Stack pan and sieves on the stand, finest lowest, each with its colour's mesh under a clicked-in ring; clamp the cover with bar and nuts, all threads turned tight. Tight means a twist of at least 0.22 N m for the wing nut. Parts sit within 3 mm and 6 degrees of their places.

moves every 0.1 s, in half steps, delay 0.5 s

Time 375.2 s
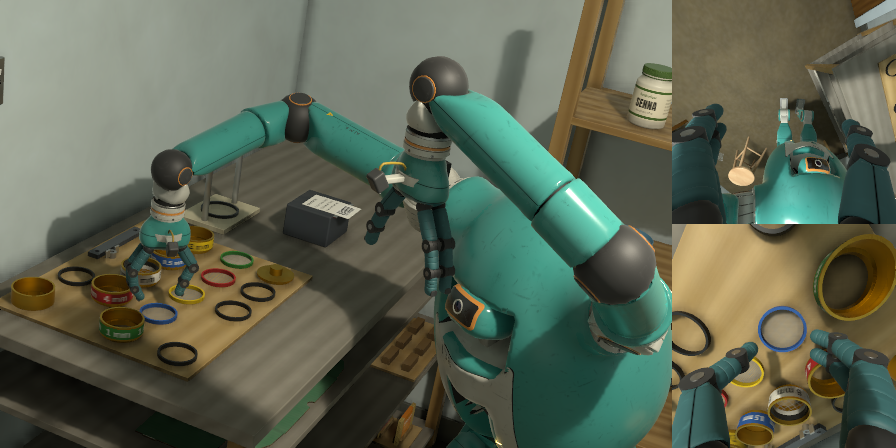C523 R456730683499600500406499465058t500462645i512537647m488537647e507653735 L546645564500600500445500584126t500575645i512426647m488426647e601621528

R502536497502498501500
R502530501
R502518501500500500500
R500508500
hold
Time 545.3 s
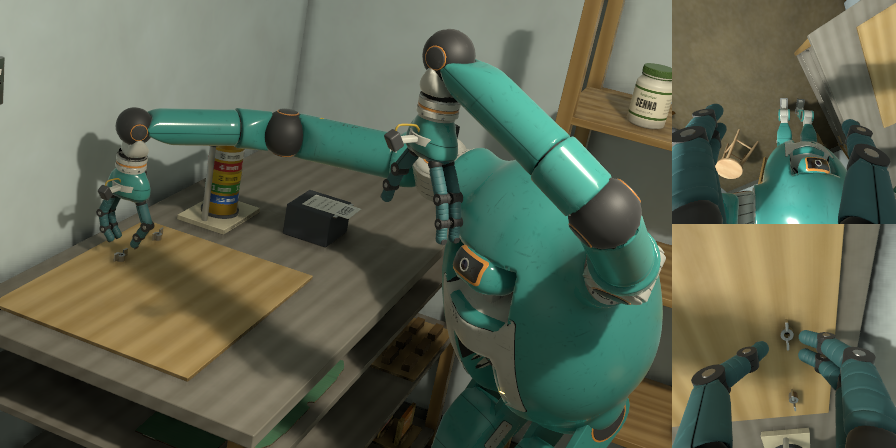C523 R430730733498600500411498546033t500474646i512524647m488524647e502672757 L553645606500600500445500584126t500575645i512426647m488426647e608621570

R500530500t500505499i500496499m500496499
R500518500t500499501i500499501m500500501
R500508500t500503499i500497499m500497499
Rt500498501i500502501m500501501
R500500500t500499501i500501501
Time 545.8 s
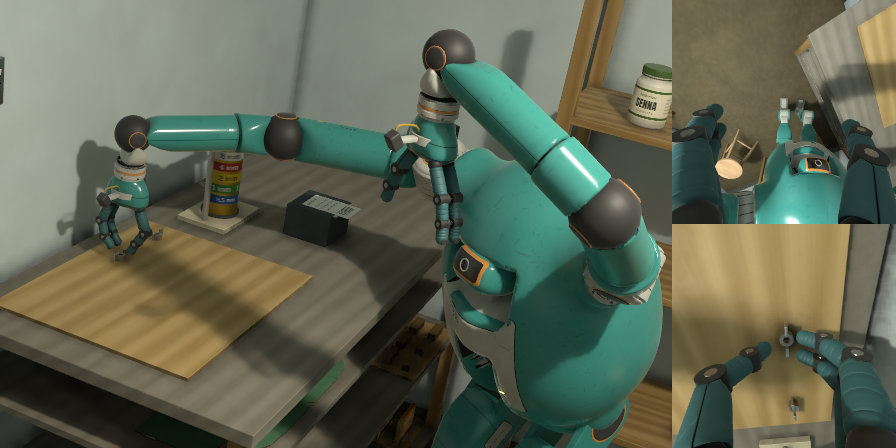C523 R430736733498600500411498546024t500479644i512521646m488520646e502675756 L553645606500600500445500584126t500575645i512426647m488426647e608621570

Ri500501501
Rt500503500i500497500m500496500
Rt500505500i500495500m500495500
Rt500505500i500495500m500495500
Rt500505500i500495500m500495500
Rt500505500i500495500m500495500
Rt500505500i500495500m500495500
